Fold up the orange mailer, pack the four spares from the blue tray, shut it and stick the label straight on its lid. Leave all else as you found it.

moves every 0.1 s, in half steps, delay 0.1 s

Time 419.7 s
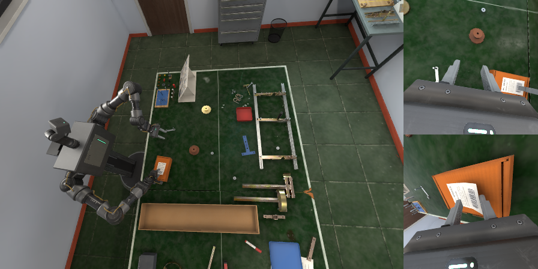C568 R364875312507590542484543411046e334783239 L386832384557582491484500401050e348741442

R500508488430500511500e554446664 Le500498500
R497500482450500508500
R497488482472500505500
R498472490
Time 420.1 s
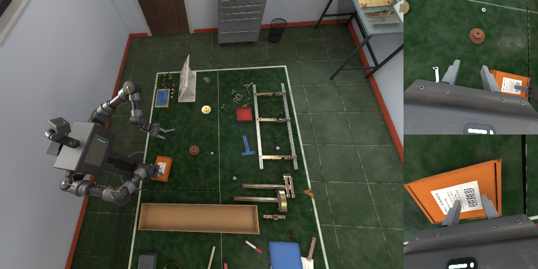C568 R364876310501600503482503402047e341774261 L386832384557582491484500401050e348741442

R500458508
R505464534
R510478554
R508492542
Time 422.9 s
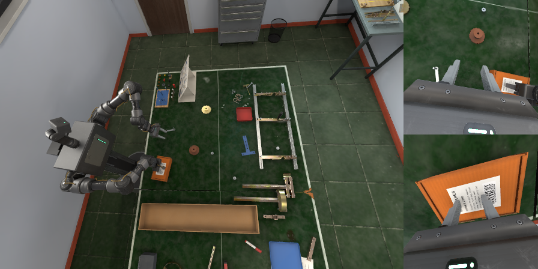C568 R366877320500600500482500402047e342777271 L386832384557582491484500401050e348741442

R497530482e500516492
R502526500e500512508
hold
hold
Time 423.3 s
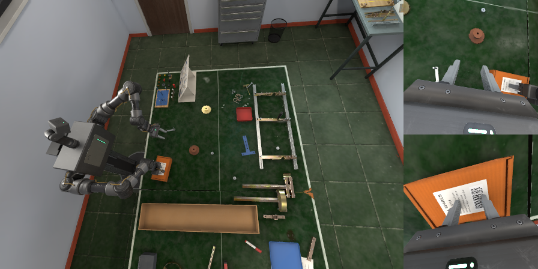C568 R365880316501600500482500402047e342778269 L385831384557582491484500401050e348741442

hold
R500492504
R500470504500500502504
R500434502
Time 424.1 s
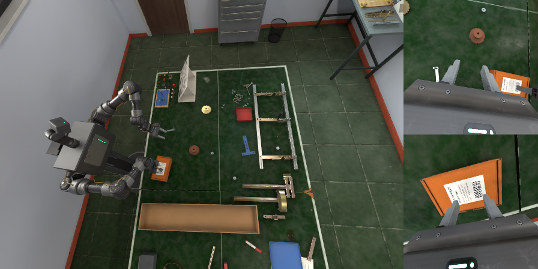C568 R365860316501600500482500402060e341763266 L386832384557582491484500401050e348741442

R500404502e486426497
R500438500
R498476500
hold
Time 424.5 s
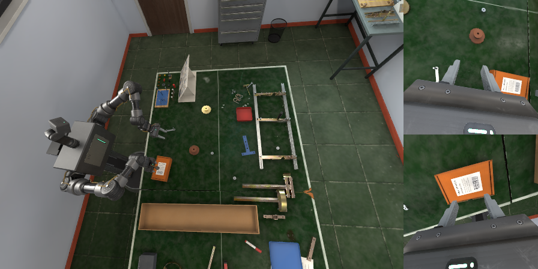C568 R365844317500600500482500402060e339752265 L386832384557582491484500401050e348741442

hold
hold
R500500500
hold
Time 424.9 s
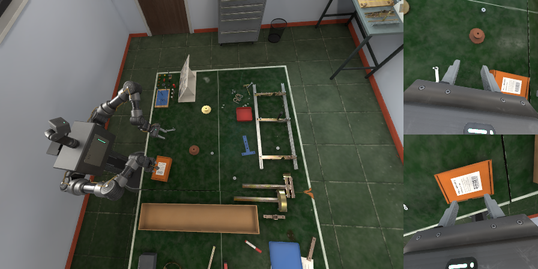C568 R365844316500600500482500402060e339753266 L386832384557582491484500401050e348741442

R500500498
hold
R500502498
hold
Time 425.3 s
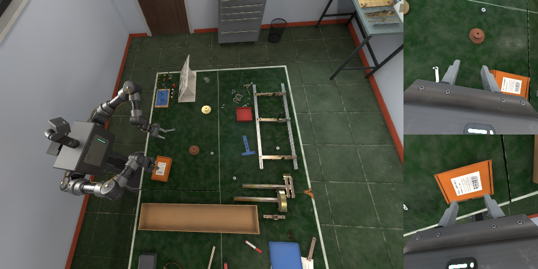C568 R365844316500600500482500402060e339753265 L386832384557582491484500401050e348741442

hold
hold
hold
hold
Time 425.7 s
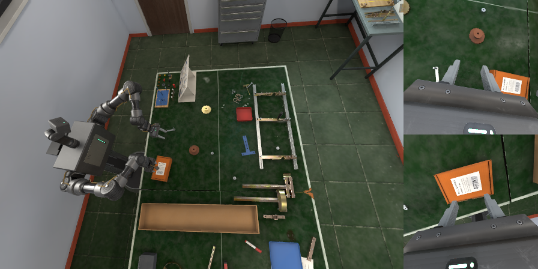C568 R365844316500600500482500402060e339753265 L386832384557582491484500401050e348741442

hold
hold
hold
hold
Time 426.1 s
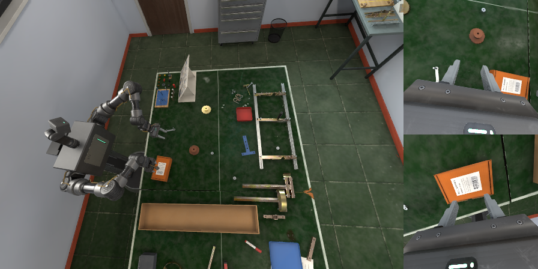C568 R365844316500600500482500402060e339753265 L386832384557582491484500401050e348741442

done
